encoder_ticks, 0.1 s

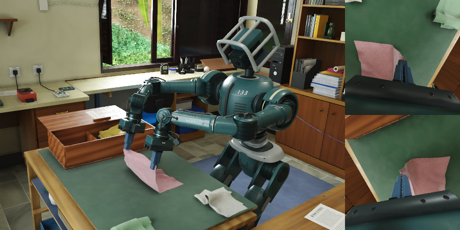R joints 89 34 -88 85 77 -81 -39, 580 -164 135, 27 1 -96, -96 0 -27, 2. L joints 91 17 -91 77 78 -82 -29, 575 53 131, 26 1 -97, 97 1 26, 2. Torso joints 345. Base. Camera 1230 1089 764, -55 -77 -32, -82 57 3
3064,2433,1046,3012,2924,1124,1609,2,3083,2240,1011,2919,2934,1110,1719,2,345,0,0,2048

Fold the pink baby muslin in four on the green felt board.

3063,2430,1045,3010,2920,1127,1610,1,3081,2239,1011,2916,2932,1114,1717,0,345,0,0,2048
